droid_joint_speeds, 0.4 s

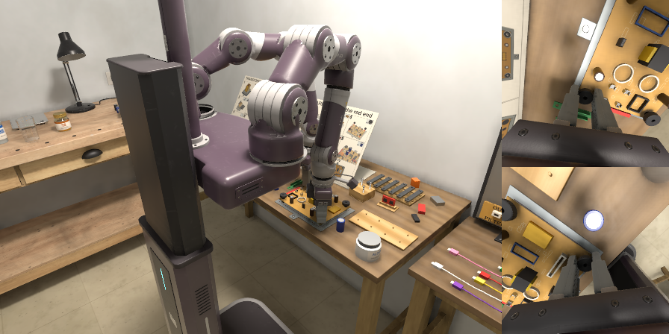R joints -13 49 40 110 0 -20 -124, 284 -139 39, 2 0 -100, -68 -73 -1, 24. L joints -24 58 26 85 -2 11 126, 411 34 41, 0 0 -100, -98 -18 0, 24. Torso joints 818. Base. Camera -385 -696 678, 52 71 -47, 79 -61 -5

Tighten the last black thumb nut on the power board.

[0.01, -0.01, 0.02, -0.02, -0.02, 0.00, 1.92, 1.00, 0.00, 0.01, -0.02, 0.00, -0.05, 0.01, -1.87, 1.00, 0.000, 0.000, 0.000, 0.000]
